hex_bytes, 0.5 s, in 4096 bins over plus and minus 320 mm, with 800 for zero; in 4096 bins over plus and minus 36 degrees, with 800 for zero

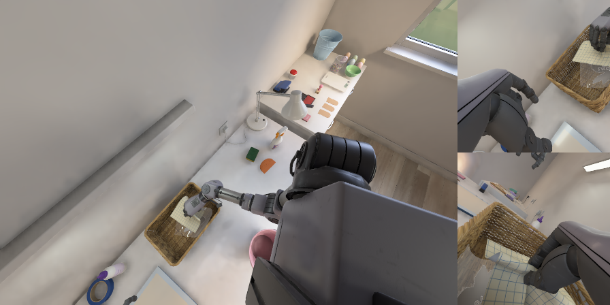R -207 895 43, -38 89 -26, -69 -46 -55, 0, tips 14 36 125, 20 48 125, 5 48 126, -11 47 122, -28 49 109. L -322 709 -279, 0 100 0, 56 0 -83, 39, tips 15 -9 124, 24 -83 126, 5 -44 74, -11 -40 66, -27 -37 60. Base. Camera 1759, 0 91 42, 100 0 0

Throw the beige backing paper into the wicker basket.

8008008008008008000E47E160486A8269B683A8009758227E492E8087C59157F5800800800800800800979800800800800800800800800800800800800800800800800800800
